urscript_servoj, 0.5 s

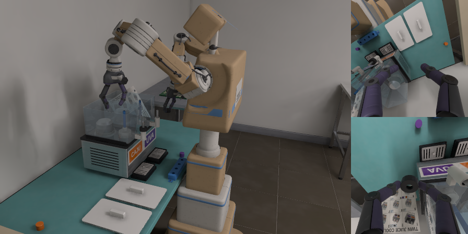R joints 109 23 -119 138 -71 -17 122, 314 -217 271, 26 -5 -97, 19 98 0, 34, tips 0 -26 146, 0 25 146. L joints 150 45 -128 115 -77 36 37, 347 331 474, 8 -4 -100, 42 91 0, 48, tips 0 33 146, 0 -32 146. Torso joints 590. Base. Camera -260 1303 868, 30 -88 -37, -94 -34 3
servoj([1.8994, 0.4025, -2.0682, 2.4077, -1.2430, -0.2902, 2.1310]) # right
rq_move(186) # right
set_thumb([0.000, -0.026, 0.146]) # right
set_index([0.000, 0.025, 0.146]) # right
servoj([2.6243, 0.7809, -2.2336, 2.0108, -1.3434, 0.6232, 0.6489]) # left
rq_move(157) # left
set_thumb([0.000, 0.033, 0.146]) # left
set_index([0.000, -0.032, 0.146]) # left
set_torso([0.590])
set_base([0.000, 0.000, 0.0000])

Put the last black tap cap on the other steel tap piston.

servoj([2.1440, 0.1795, -1.9026, 2.2714, -1.1776, 0.0670, 2.1190]) # right
rq_move(216) # right
set_thumb([0.000, -0.009, 0.140]) # right
set_index([0.000, 0.002, 0.137]) # right
servoj([2.6235, 0.7818, -2.2340, 2.0106, -1.3426, 0.6226, 0.6486]) # left
rq_move(156) # left
set_thumb([0.000, 0.033, 0.145]) # left
